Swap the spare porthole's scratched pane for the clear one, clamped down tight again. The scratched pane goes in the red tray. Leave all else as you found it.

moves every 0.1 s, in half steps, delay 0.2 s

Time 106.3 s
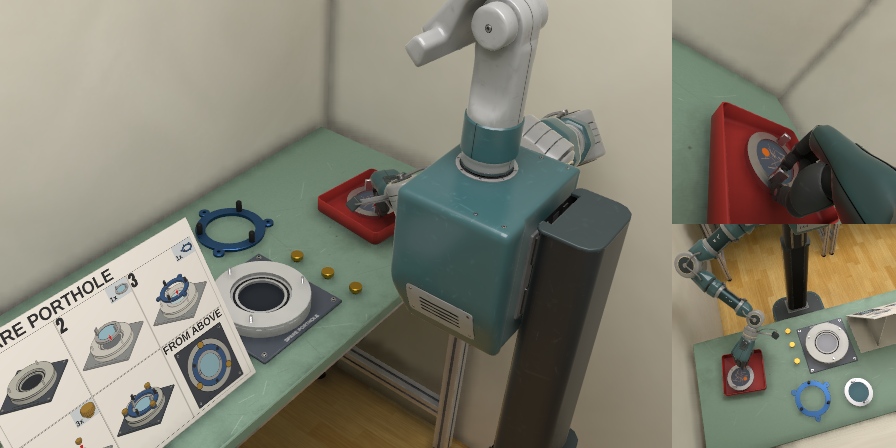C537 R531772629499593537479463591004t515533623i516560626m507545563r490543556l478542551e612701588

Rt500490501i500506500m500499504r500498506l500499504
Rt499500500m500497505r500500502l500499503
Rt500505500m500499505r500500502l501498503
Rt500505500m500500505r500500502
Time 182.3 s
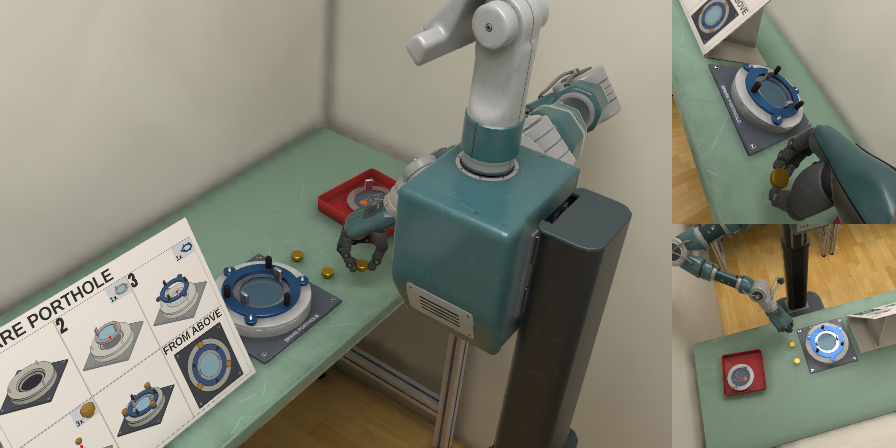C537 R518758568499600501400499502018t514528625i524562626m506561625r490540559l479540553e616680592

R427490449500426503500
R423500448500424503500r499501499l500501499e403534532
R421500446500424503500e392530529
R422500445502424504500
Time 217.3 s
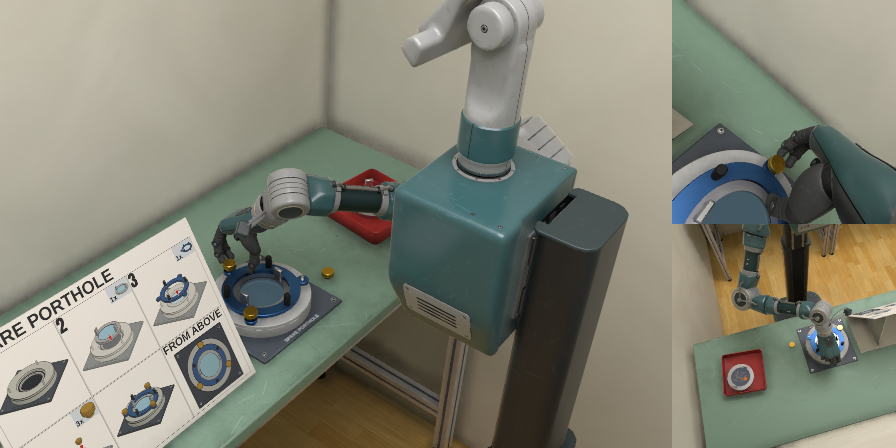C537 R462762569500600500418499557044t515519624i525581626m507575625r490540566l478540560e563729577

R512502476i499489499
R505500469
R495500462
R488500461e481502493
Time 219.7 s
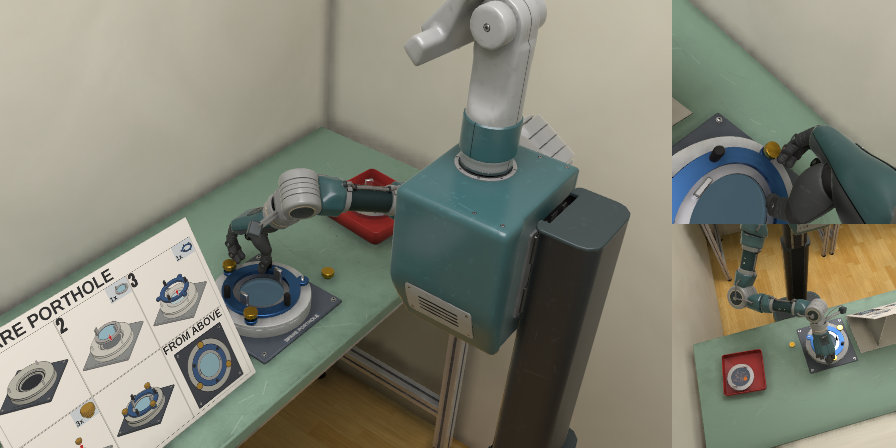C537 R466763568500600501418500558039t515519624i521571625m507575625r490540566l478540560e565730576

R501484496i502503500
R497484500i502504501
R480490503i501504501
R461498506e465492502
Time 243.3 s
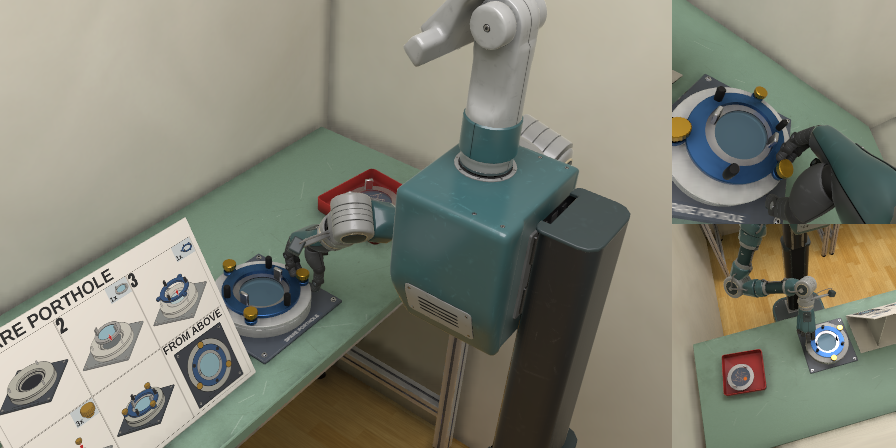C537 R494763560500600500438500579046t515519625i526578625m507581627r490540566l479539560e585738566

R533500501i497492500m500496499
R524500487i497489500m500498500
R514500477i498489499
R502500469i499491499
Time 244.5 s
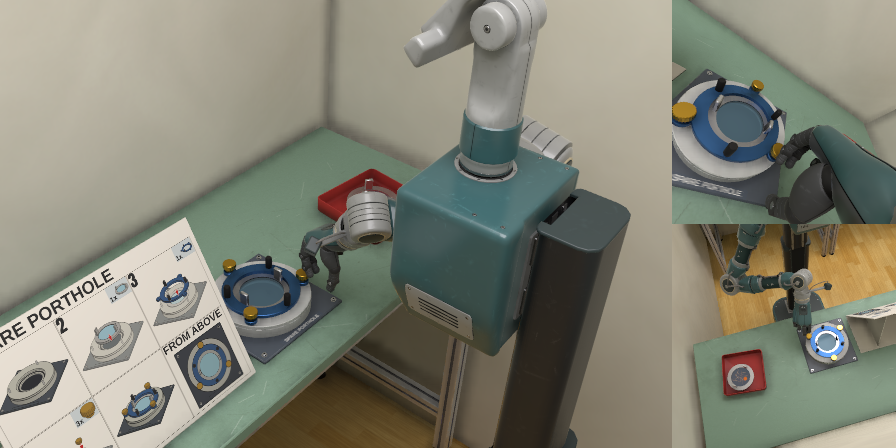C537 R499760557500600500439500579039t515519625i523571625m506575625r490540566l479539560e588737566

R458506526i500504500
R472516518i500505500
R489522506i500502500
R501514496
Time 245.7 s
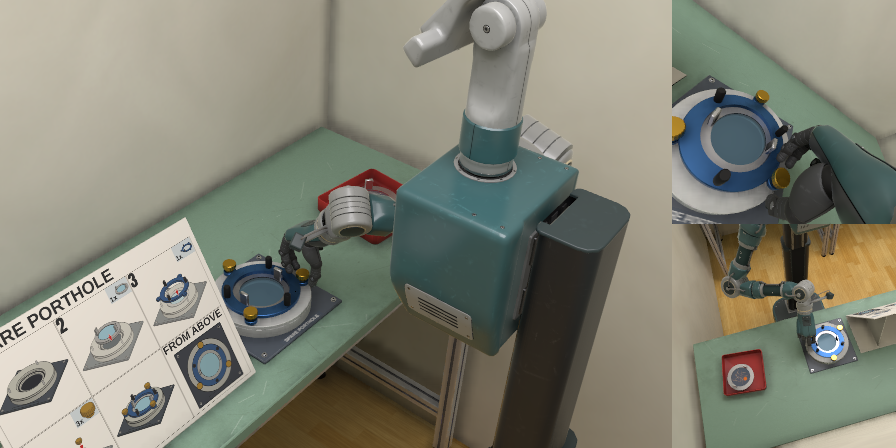C537 R491763562500600500423500564041t515519625i524575625m506574625r490540566l479539560e587734571

R500500497500390500500
R498500496500392500500
R497496497499396501500e493410565
R497498489497400500500e470410563
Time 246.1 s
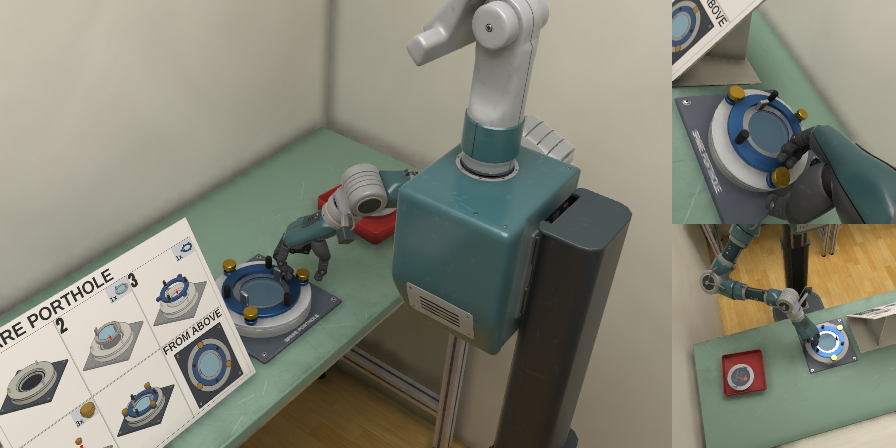C537 R492764563501600501400501504040t515519625i523574625m505573625r490540566l479539560e594721583

R498502484497402497500m503508502e454432548
R498506493500402497500m502508502e444468527
R499500499499400499500m500502500
R501500499499394499500m500499500
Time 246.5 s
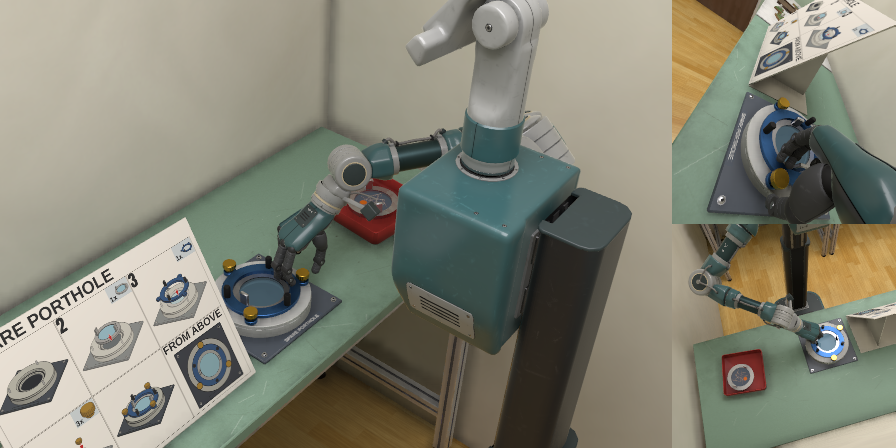C537 R491763562500600501426501433041t515519625i524574625m507575626r490540566l479539560e586703595

R501500496499388499500
R501500496499384499500m500499500
R500500494500388497500
R501500496501402499500e409492491
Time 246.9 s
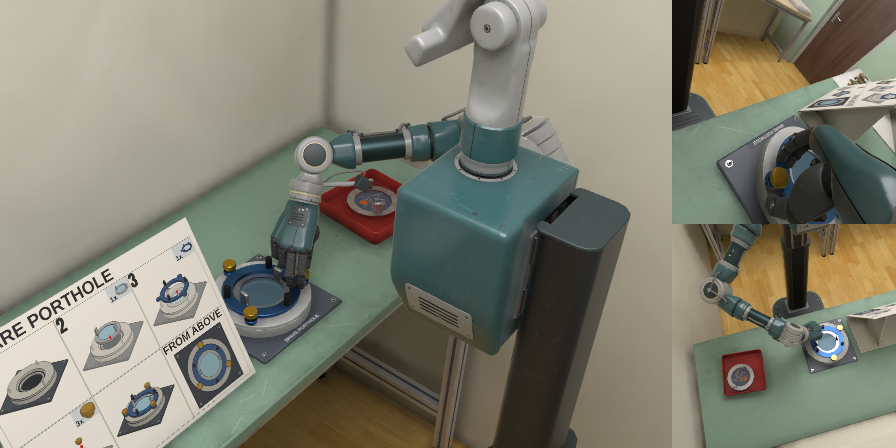C537 R491764563499600500494500400041t515519625i524574625m507574626r490540566l479539560e569705595

R501498496501422499500
R503498497503456497500
hold
R501500499501498499500
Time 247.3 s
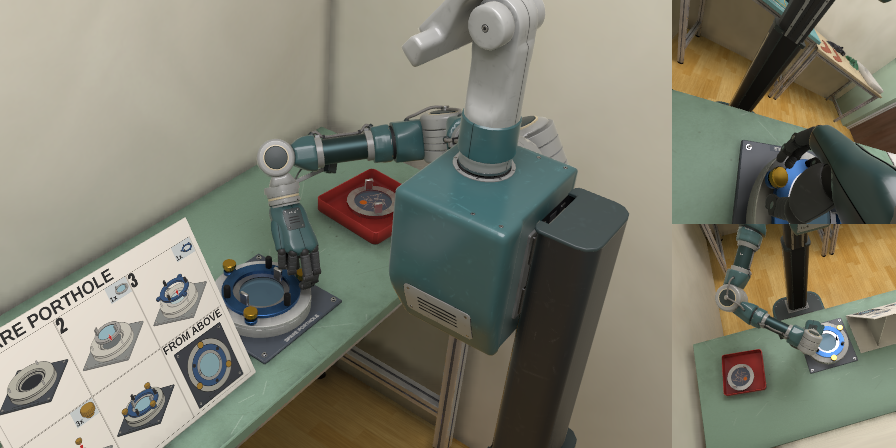C537 R491763563499600499545500411041t515519625i524574625m507574626r490540566l479539560e557704594

hold
hold
Rt500505500i500497501m500495500
Rt500506500i500496501m500494500
Ri500495500m500494500
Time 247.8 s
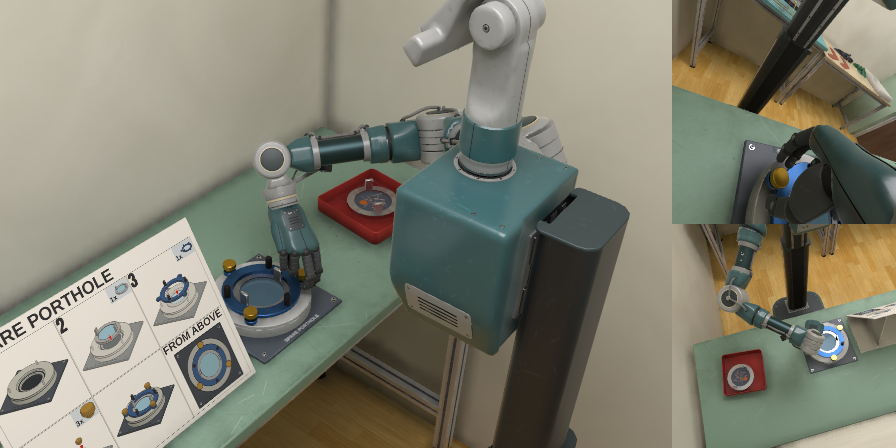C537 R491764563500600500547500412040t515519625i524574625m507574626r490540566l479539560e555704593

Rt500505500i500493500m500494500
Rt500505500i500493500m500494500
Rt500505500i500494500m500494500
Rt500505500i500493500m500494500
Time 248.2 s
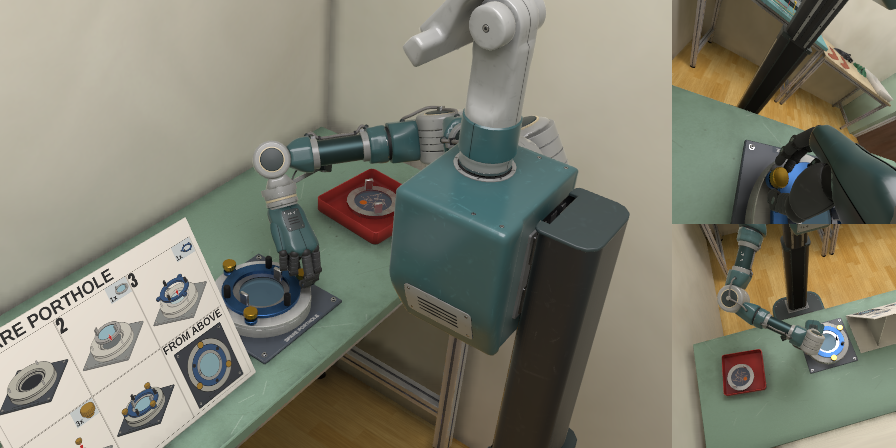C537 R491764563500600500547500412026t515526625i524567626m507566626r490540566l479539560e555704593

Rt500502499i500497499m500498499
Rt500508498i499495498m499497498r500500499l500500499
Rt501513496i499493497m499495497r500500497l501500497
R500498497500510500500t501516495i499492497m500493497
R500498497500538500500r500500497l501501497
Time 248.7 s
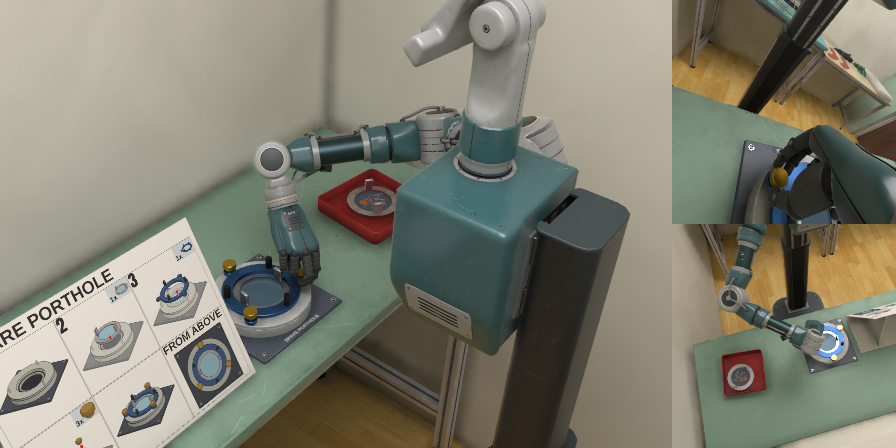C537 R491764563500600500547500412020t515528625i524563626m506562625r490540565l479539559e555704593

R501498496500568500500i498491498r500500497l501500497
R503498497501594501500t503514496l500500498
R501498496500608503500m499493497r500500497l500500498
R500498497500612503500e601492508
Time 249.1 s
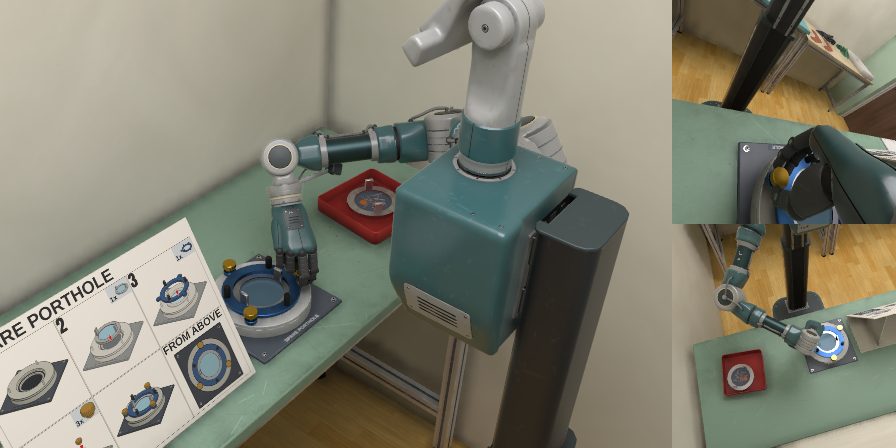C537 R491764563501600500516500401018t512529624i524562626m507562625r490540561l479539555e565705594

R500498497499610501500t507515496r500501497l500501498
R500498497499606501500
R501498496500602503500t509515496r500501498l500501498
R503498494500600503500e563526475
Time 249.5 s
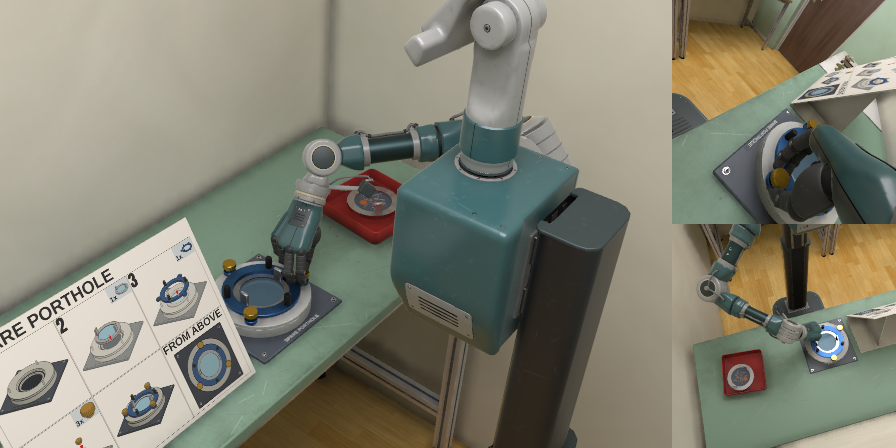C537 R491764563501600500442501418018t511529624i524562626m506562625r490541558l479540553e583704596

R500498494500598503500t510515496r500501499l500501499e554568452
R500500494500602500500e540596433
R501500496500610500500t513515496r499501499l500501499
R501500499503616500500
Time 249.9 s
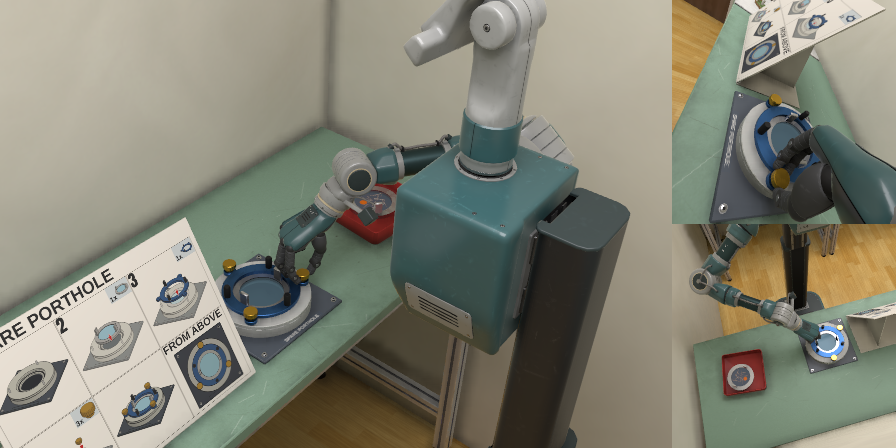C537 R491764562500600500406500466018t509529624i524561626m506562625r490541557l478541551e593709591

R500504503501618499500
R501502504501610499500t499509497i499496498m499486494r500501500
R506502506501596499500t495506499m499485494
R510502504503566497500t494506498i500498499m499490496
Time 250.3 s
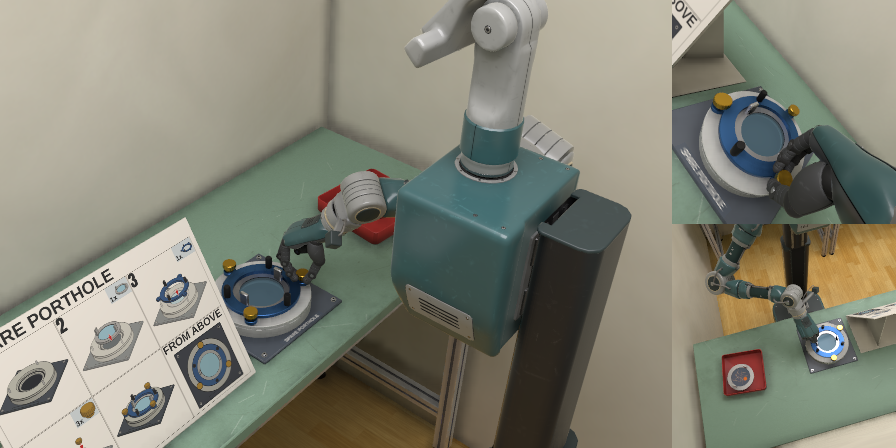C537 R490763561499600499413500550009t523537622i523556624m507565626r490542556l478542551e589732573

R511502503503532497500t495508498i500499500m499490497
R511502503t497509497
Rm499488496
Rt498508497
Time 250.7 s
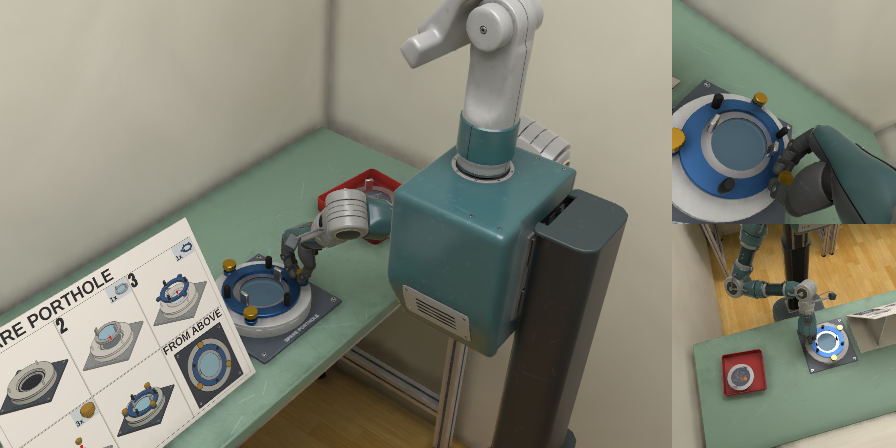C537 R490763561498600500438499579010t520536623i523556624m507566627r490543556l478542551e583738566

Rt499504499i500499500m499494498
Rt499500500i500500499m499500500
Rt499499500i500501500m500501500
Rt499498500i499502500m500501500
Rt499497500i499502500m500501499
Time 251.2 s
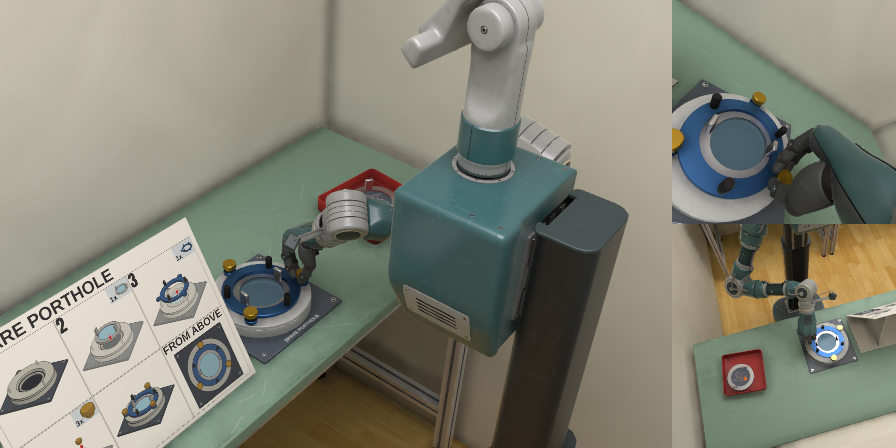C537 R490763561498600500438499579012t521536623i524557624m507568627r490543556l478542551e583738566

Rt499496500i499503500m500502499
Rt497488501i500512500m499507499r500500503l500499501
Rt494484501i500515500m499506499r500499504l501498505
Rt494487501i499514500m499503499r500496505l501498504
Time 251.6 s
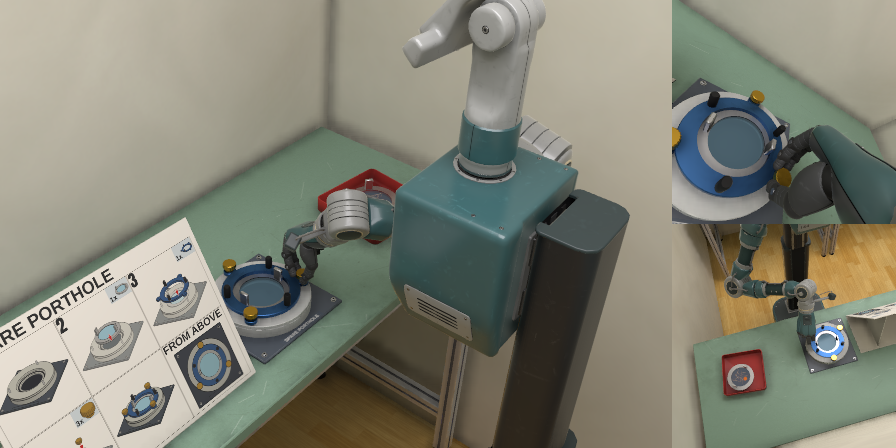C537 R491763562499600500439499579021t521531623i524563625m507570626r490543556l478542551e584738566

Rt497496500i499505500r500498505l500500504
Ri500499500r500501504l500499504
Rt500502500r500501503l501499504
Rr500500502
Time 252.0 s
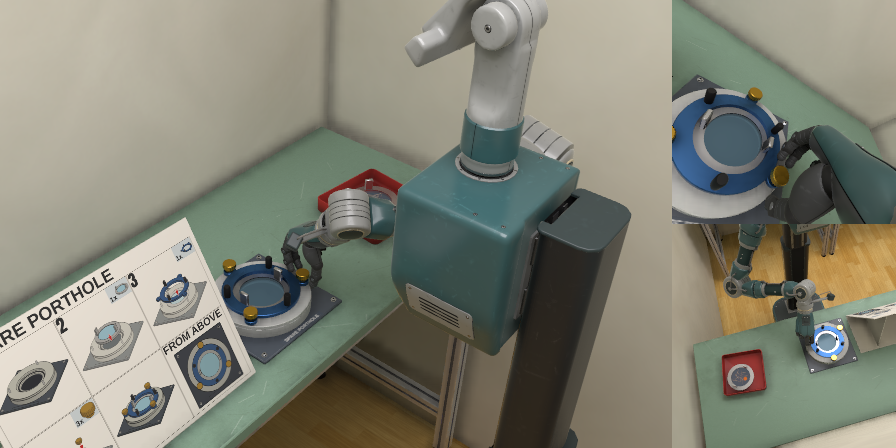C537 R492763562500600500439500579044t515518624i523577625m506575625r490540562l478540555e584738566

hold
Rr500499501
Rm500499500
R500488497500502500500
R500468497500508500500
R494454497500504500500
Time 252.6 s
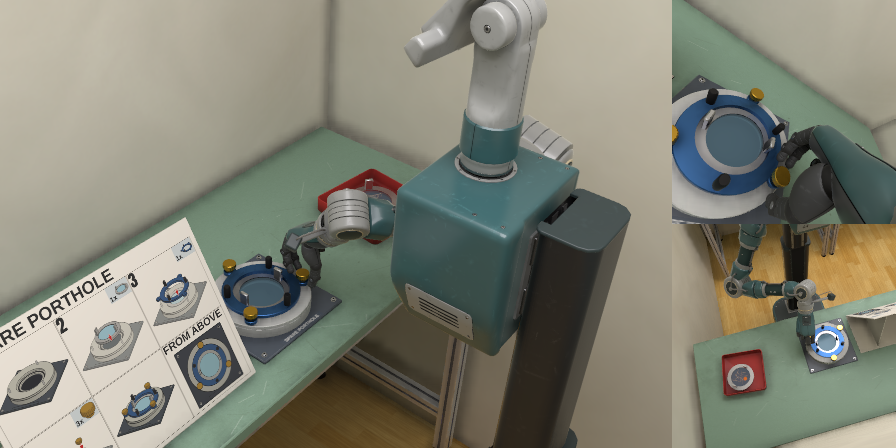C537 R491763562500600500439500579041t515519624i524575625m506575625r490540566l479539559e583738566

R487452499500496500500
R480464500501474499500
R476480502501448499500
R475494503501430499500
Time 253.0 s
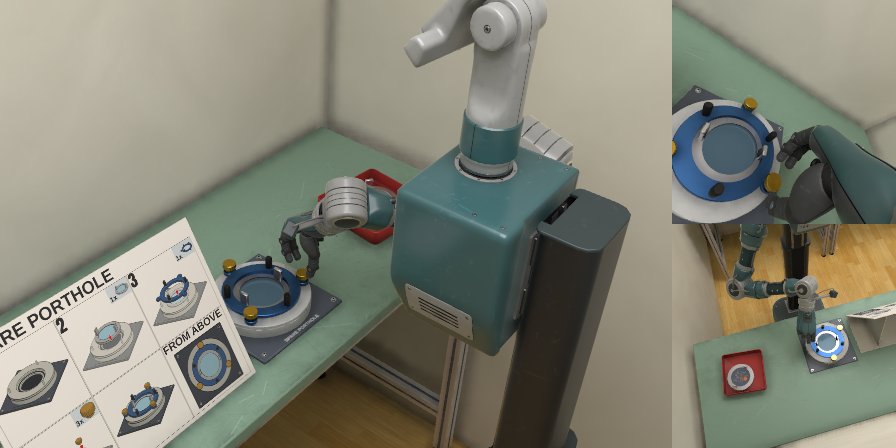C537 R490756562500600500440500580040t515519624i524575625m506574625r490540566l479539559e579738567

R475498503500424500500
R476498502499424501500
R476498502499424501500
R476498502499424501500
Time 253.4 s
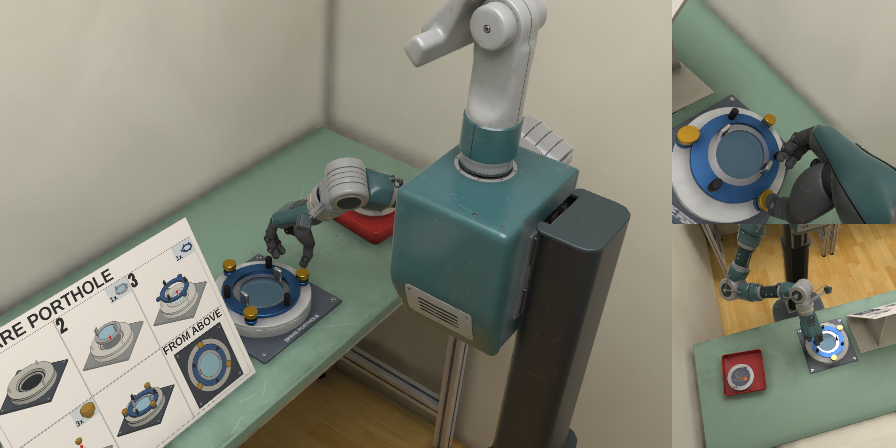C537 R484754563501600501409500541040t515519624i524575625m506574625r490540566l479539559e582729577

R475498501500424500500
R475500501500424500500
R475500503499424501500
R475500503499424501500
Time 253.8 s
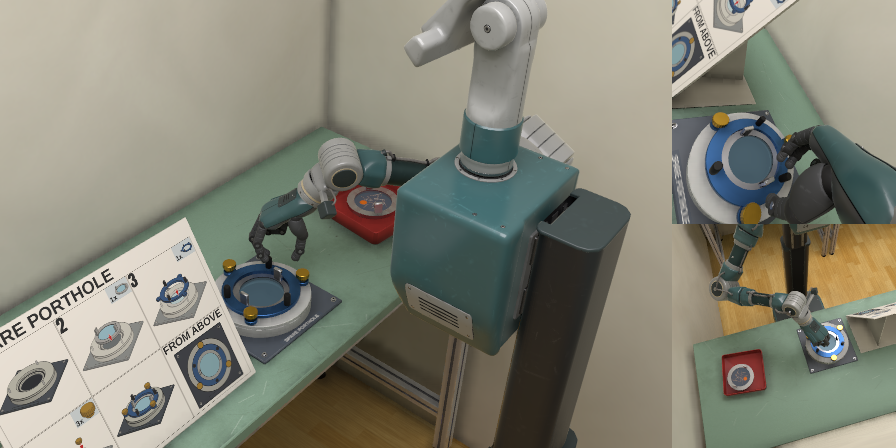C537 R479753564501600501401501488040t515519624i524575625m506574625r490540566l479539559e580721585

R473498502499424501500
R473498499500424500500
R475498501500424500500
R473498502500424500500
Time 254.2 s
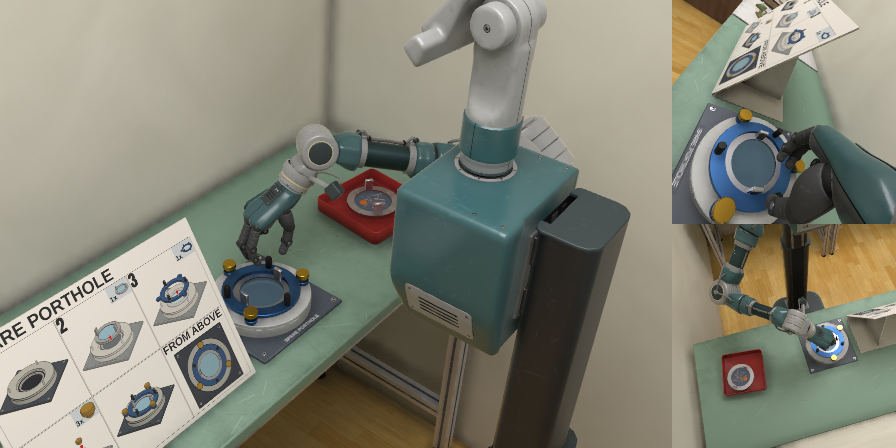C537 R475754565500600500417500445040t515519624i524575625m506574625r490540566l479539559e573717588

R473500502500424500500
R473500502501424499500
R475500501501424499500
R475498501500424500500
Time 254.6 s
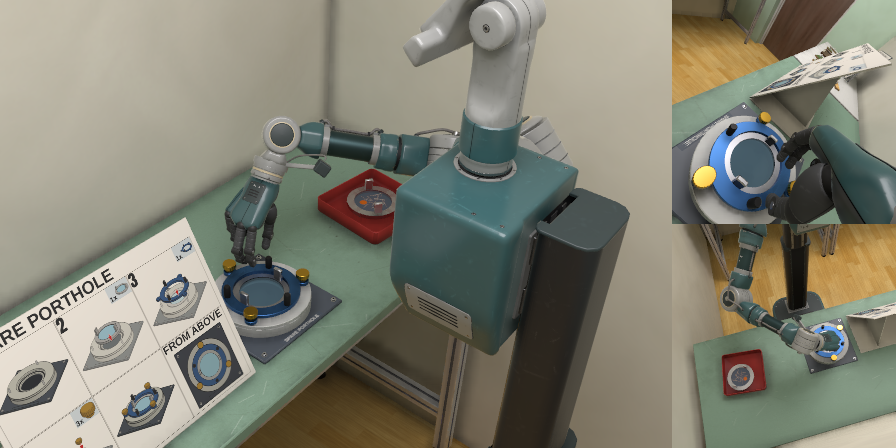C537 R468754566500600500463500407040t515519624i524575625m506574625r490540566l479539559e552713587

R472498501501424501500
R472500501501426501500
R472500501503426500500
R473506499501424499500e404440458
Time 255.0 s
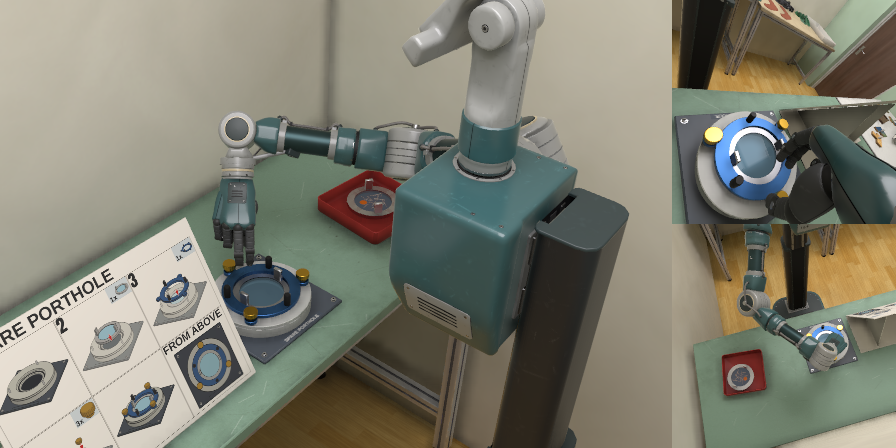C537 R463754566500600500510500400040t515519624i524575625m506574625r490540566l479539559e537708583

R473514499501424499500e408434451
R480526503501440501500e424456452
R489536500501466501500
R497538500501486501500
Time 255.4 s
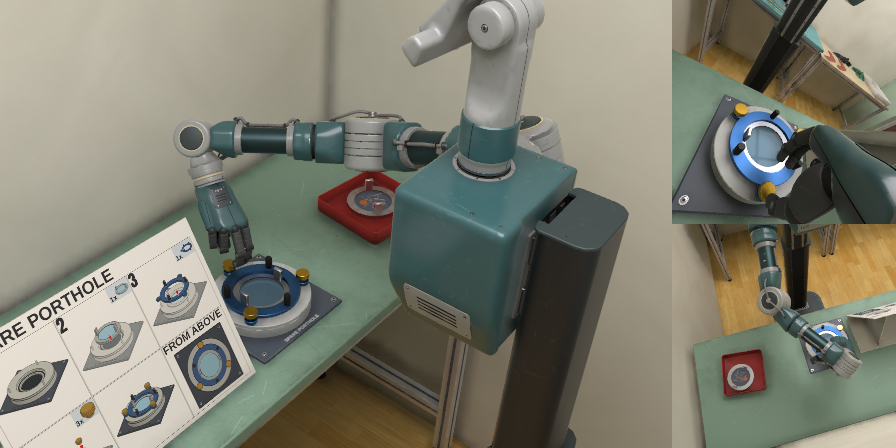C537 R457756567500600500564499423040t515519624i524575625m506574625r490540566l479539559e515696572

R501534499
R503522497
hold
hold
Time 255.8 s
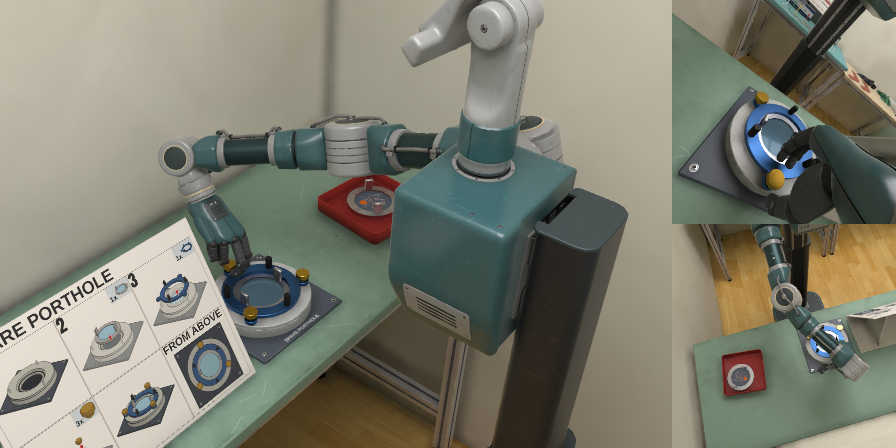C537 R456763568500600500571500430040t515519624i524575625m506574625r490540566l479539559e512697568

hold
hold
R500496500
R499492501
hold
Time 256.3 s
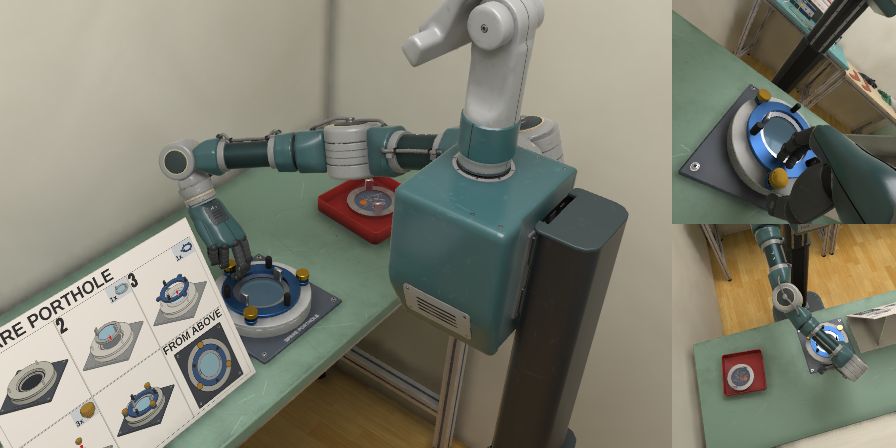C537 R456764568500600500571500430040t515519624i524575625m506574625r490540566l479539559e512697568

hold
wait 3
R506498497
hold
hold
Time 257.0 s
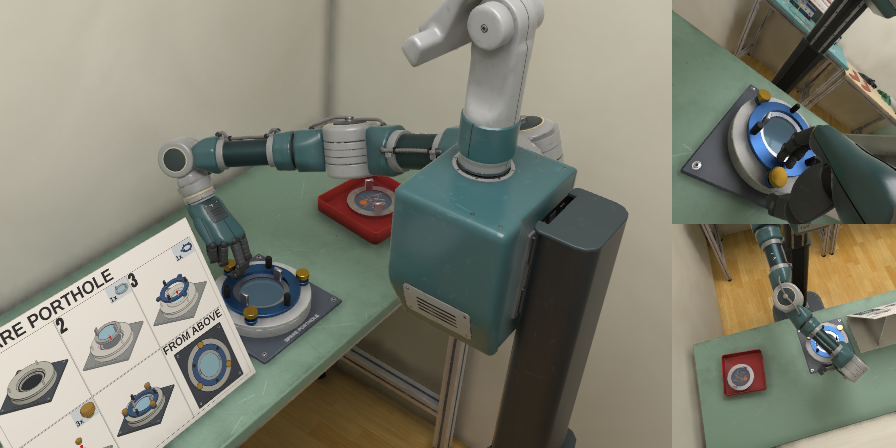C537 R456763568500600500571500430040t515519624i524575625m506574625r490540566l479539559e512697568

hold
Rt500502500i500499500m500497500
Rt500504500i500496500m500495500
Rt500504500m500495500
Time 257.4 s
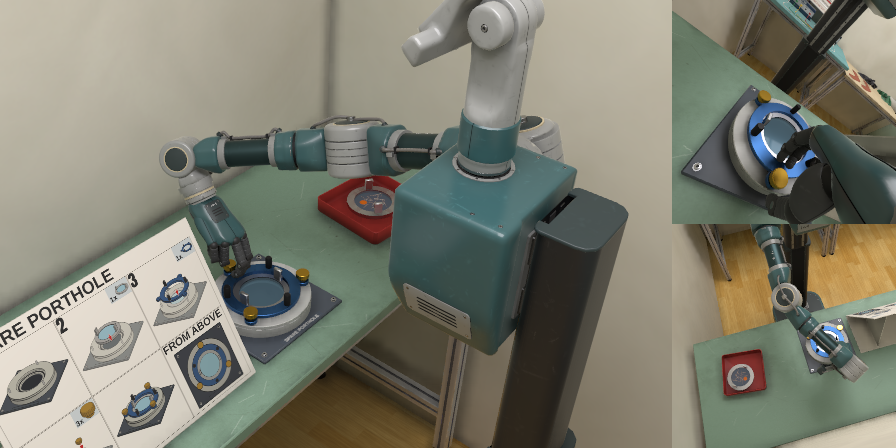C537 R456763568500600500571500430039t515520624i524575625m506573625r490540566l479539559e513697569

Rt500504500i500496500m500495500
Rt500504500i500497500m500495500
Rt500504500i500497501m500495500
Rt499504500i500497501m500495500
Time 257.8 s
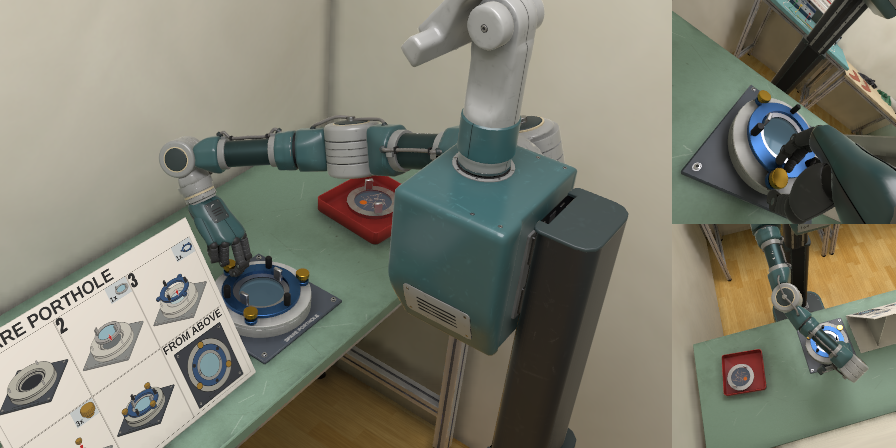C537 R456763568500600500571500430030t516524624i524570625m506567625r490540566l479539559e513697569

Rt499504500i500496500m500495500
Rt500499500i500494500m500499500
Rt500499500i500494500
Ri500494500
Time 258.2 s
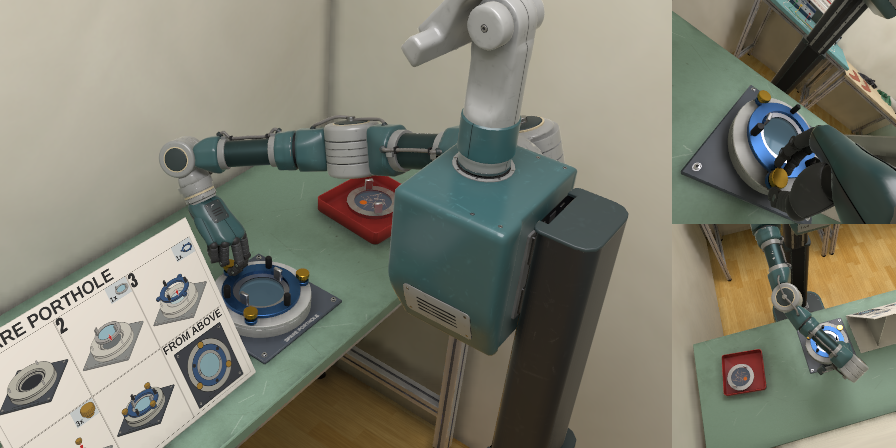C537 R456763568500600500571500430022t515527625i524566626m506563626r490540566l479539559e513697569

Rt500504499i499498499m500497499
Rt501510498i499496498m500495498r500500498l500501499
Rt501515496i499494497m500493497r500500497l500500497
R500498497501504499500t501512497r500500497l501500497
R501498496501530499500t500509498i499495499m500495498r500500497l501501497
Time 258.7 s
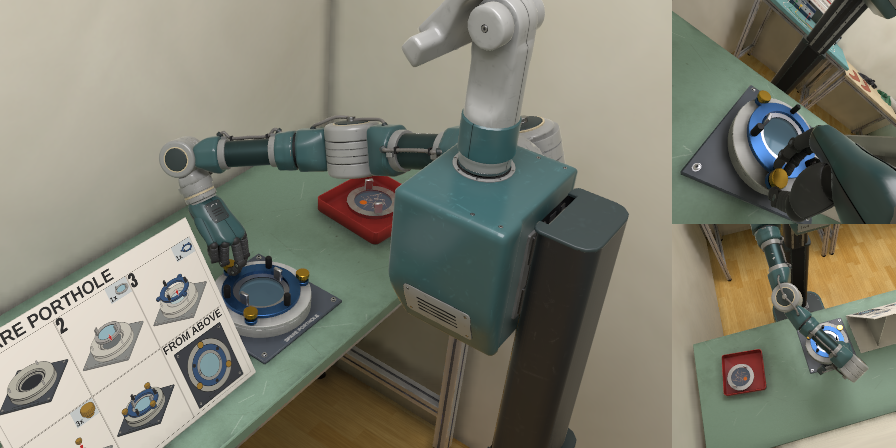C537 R456763568500600500571500430019t515528624i524563625m506562625r490540564l479539558e513697568

R503498497500562500500r500500497l501501498
R503500497499590501500t501510498i499494498m500495498r500500497l500500498
R503500497499604501500t501509498i499495498r500500497l500500498e590536562
R503498497500612500500t502511497i499494498m499494498l500500498
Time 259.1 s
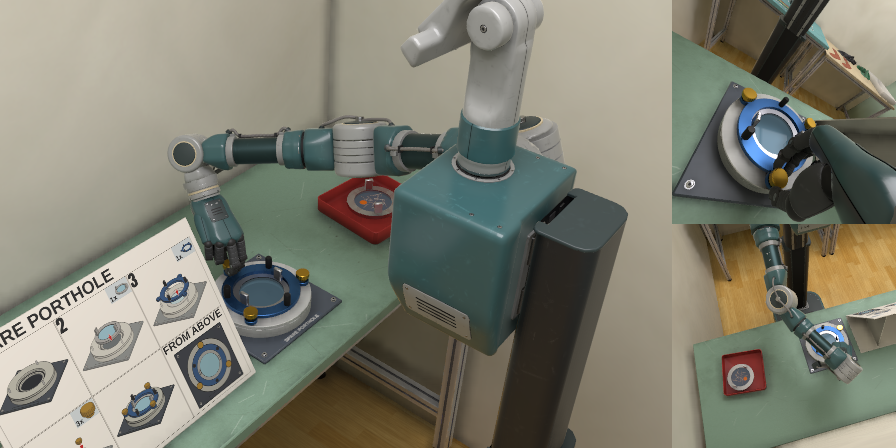C537 R456763568500600501540500408019t514528624i524562625m506562625r490540560l479540555e520701575

R503498497500614500500t503513497r500501498l500501498
R503500497499614501500t504514496m500493497r500501498
R503498497500614503500t505514496i498494498l500501499e608526535
R503498497500610503500m500492497r500501499l500501499
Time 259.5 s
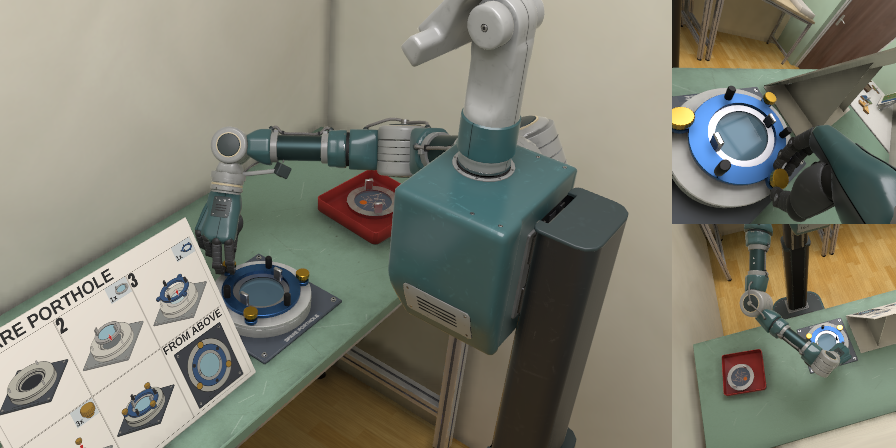C537 R456763568501600501463501407018t512529624i524562625m506562625r490541558l479541552e542708586

R503500494500606503500t506513497e578528508
R503500494499604501500e562560476
R503500494499604501500t508513497r499501499e543580452
R503502497501606501500
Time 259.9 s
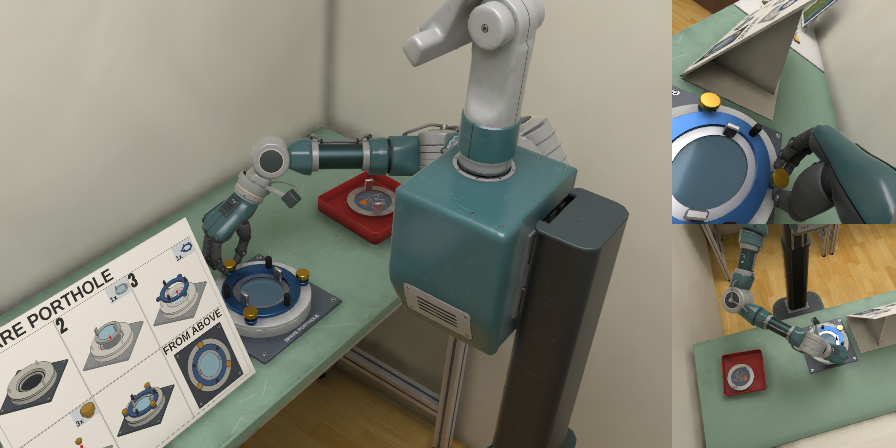C537 R456763568501600500410501457019t512529624i524562625m506563626r490541557l478542551e558715587

R503502500503612500500t508513497i499495499m499488495r500501499
R502502504503606500500
R503502506501594499500t501509497i500498500
R506502506501566499500t498507498
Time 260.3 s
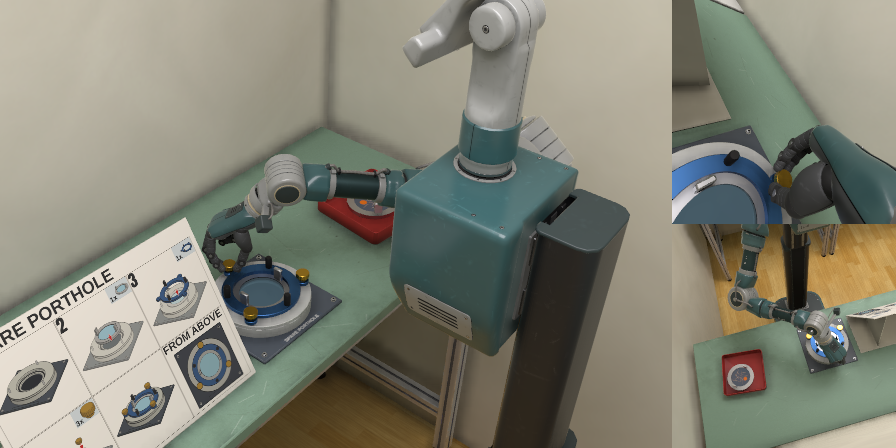C537 R456763566500600499404500529013t519534623i523558624m507566626r490542556l478542551e560728577

R509502505503534497500t497506498m499488495
Rm499485494
R509504505t497507498m498486494
Rt497506498m498487495
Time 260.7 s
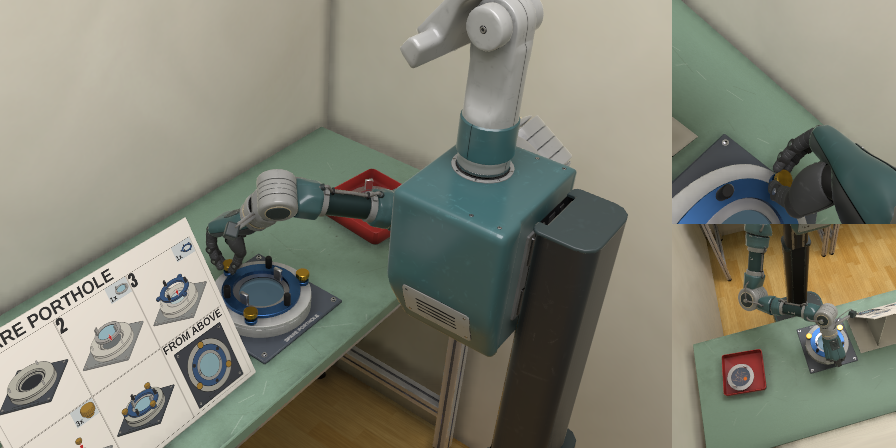C537 R455763566499600499417500556014t519534623i523558625m507566626r490542556l478542551e557732572

Rt499503499i500500499m499494498
Rt501500500i500501500m501500500
Rt500499500m501501500
Rt499498500i500502500m501501500
Rt499497500i499502500m500501500
Rt499496500i499503500m500502499
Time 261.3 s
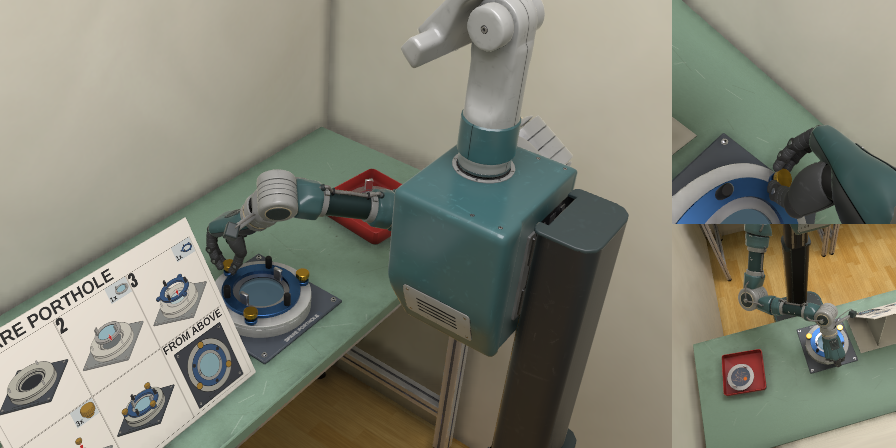C537 R456763567499600499417500556017t520533623i524560625m507569627r490542556l478542551e557732572

Rt498490501i500511500m499507499r500498503l501498502
R504502498501500499500t497488501i499513500m499506499r500498506l501498506
Rt497492501i499511500r500499505l500499504
Rt498497500i500503500m500500499r500500503l500499503
